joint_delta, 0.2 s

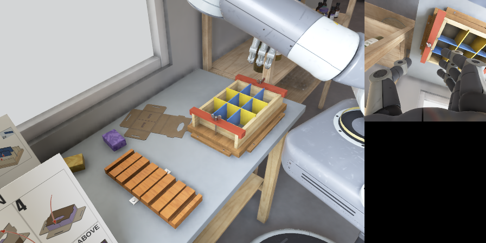R joints -43 63 -93 121 51 89 135, 529 -172 216, 22 -3 -98, -49 86 -13, 69, tips 0 -47 176, 30 45 178, 0 45 178, -30 45 178. Torso joints 804. Camera -114 569 675, 67 -39 -62, -55 -84 -6

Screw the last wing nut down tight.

R442493446579602450451501t500500500i500500500m500500500r500500500
